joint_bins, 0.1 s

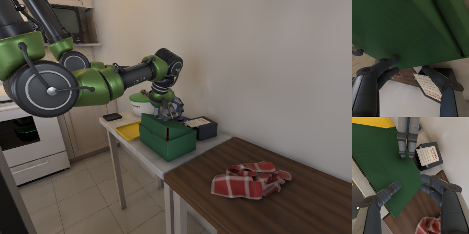R joints -23 8 92 26 -100 27, 527 38 174, 49 33 -81, 87 -21 44, 40, tips 0 -29 145, 12 28 147, -12 29 147. L joints 3 13 73 9 -66 -119, 581 139 113, 1 -68 -73, 53 62 -58, 47, tips 0 33 146, 12 -32 147, -12 -31 146. Torso joints 813. Base. Camera 250 -603 436, 39 85 -36, 91 -42 -2

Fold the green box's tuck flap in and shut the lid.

128 127 123 128 134 125 82 128 128 128 128 128 128 128 128 128 128 128 128 128 128 128 92 128 128 128 128 129 128 128 128 128 128 128 128 128
